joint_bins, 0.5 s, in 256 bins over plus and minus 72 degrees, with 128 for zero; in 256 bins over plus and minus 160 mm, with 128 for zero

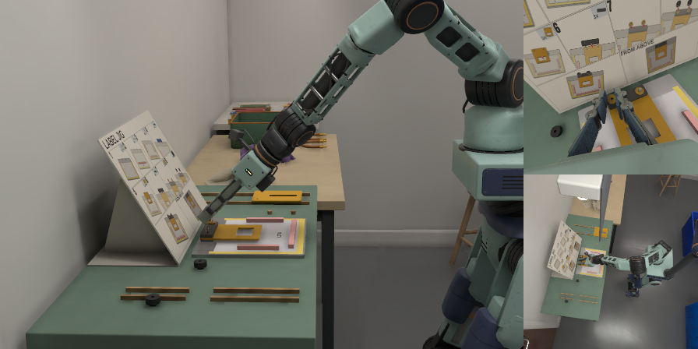R joints -51 57 -45 110 -25 -16 -110, 665 90 71, 70 -12 -71, -16 -99 1, 18. Torso joints 418. Base. Camera 424 1607 514, 8 -97 -23, -100 -7 -2

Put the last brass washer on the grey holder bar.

128 129 128 127 128 128 128 0 128 128 128 128
